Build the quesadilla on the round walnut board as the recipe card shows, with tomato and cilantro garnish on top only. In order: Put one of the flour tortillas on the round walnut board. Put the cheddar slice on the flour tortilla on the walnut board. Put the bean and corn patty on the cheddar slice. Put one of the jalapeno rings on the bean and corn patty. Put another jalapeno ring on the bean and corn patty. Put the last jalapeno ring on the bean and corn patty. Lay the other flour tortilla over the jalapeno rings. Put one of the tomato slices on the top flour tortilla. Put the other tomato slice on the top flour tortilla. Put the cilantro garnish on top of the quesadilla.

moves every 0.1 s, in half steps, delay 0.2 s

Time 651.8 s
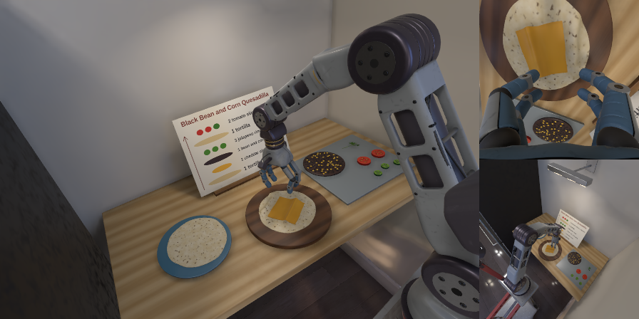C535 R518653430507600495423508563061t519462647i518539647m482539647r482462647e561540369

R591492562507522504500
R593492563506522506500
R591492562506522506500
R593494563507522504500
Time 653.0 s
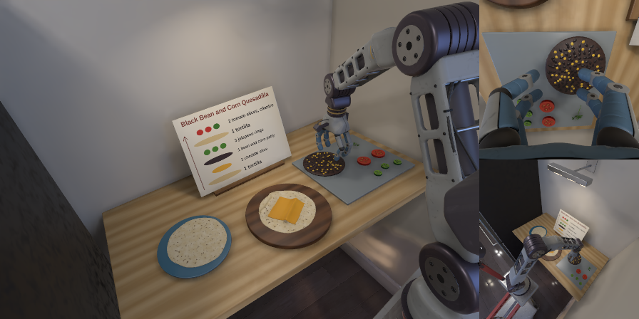C535 R565649461497600504452495587060t519462647i518538647m482538647r482462647e581540378

hold
R501536498
R504574498
R504592498
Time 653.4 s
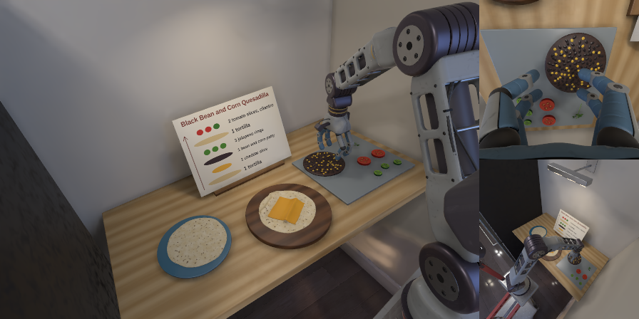C535 R565649461498600504452495587060t519462647i518538647m482538647r482462647e581540378

R504578498
R501556498
R501534498
R507514488
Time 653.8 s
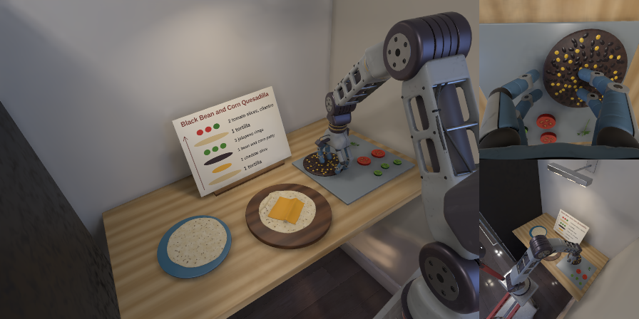C535 R566666461498600504451495587060t519462647i518538647m482538647r482462647e580545385

R515506474
R524506458
R530506448
R535506439498500499500i500497500
